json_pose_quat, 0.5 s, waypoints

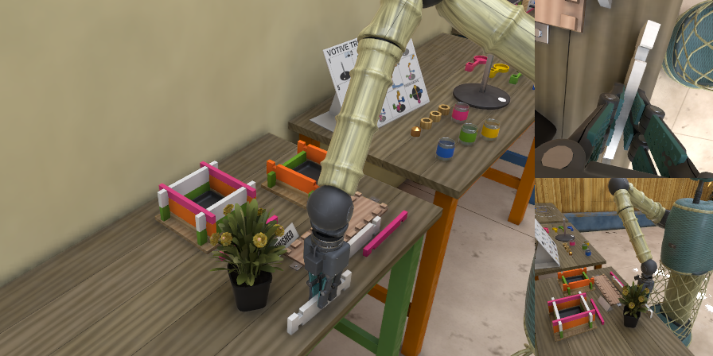R 552 118 41, 0 0 -100, -97 23 0, 11. Base. Camera 224 890 911, 43 -70 -57, -85 -52 0
{"arm": {"position": [0.552, 0.118, 0.041], "rotation": [0.001, 0.620, -0.785, 0.002], "gripper": 0.011}, "base": [0.000, 0.000, 0.000]}

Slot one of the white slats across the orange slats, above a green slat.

{"arm": {"position": [0.559, 0.097, 0.081], "rotation": [0.004, 0.617, -0.787, 0.003], "gripper": 0.000}, "base": [0.000, 0.000, -0.001]}
